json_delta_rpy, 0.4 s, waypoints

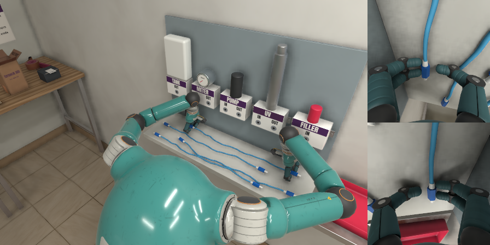R 545 -258 3, 13 -20 -97, 99 2 13, 25, tips 0 -22 130, 12 20 130, -12 20 130. L 584 298 4, 18 18 -97, -98 5 -17, 25, tips 0 22 129, 12 -20 131, -12 -21 131. Base. Camera -338 -351 902, 63 48 -60, 58 -82 -5

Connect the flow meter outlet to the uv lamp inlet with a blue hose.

{"right": {"position": {"x": -15.9, "y": 0.0, "z": -2.8}, "rotation": {"roll": -0.5, "pitch": 3.3, "yaw": -4.2}, "thumb": {"thumb_x": 0.0, "thumb_y": -0.9, "thumb_z": 0.5}, "index": {"index_x": 0.0, "index_y": 0.0, "index_z": 0.2}, "middle": {"middle_x": 0.0, "middle_y": -0.1, "middle_z": 0.2}}, "left": {"position": {"x": -19.9, "y": 0.9, "z": -4.3}, "rotation": {"roll": 1.0, "pitch": 4.8, "yaw": 5.9}, "thumb": {"thumb_x": 0.0, "thumb_y": 0.4, "thumb_z": 0.6}, "index": {"index_x": 0.0, "index_y": -0.2, "index_z": -0.1}, "middle": {"middle_x": 0.0, "middle_y": 0.0, "middle_z": -0.1}}, "base": {"forward": 0.0, "left": -0.4, "turn_left": 0.0}}
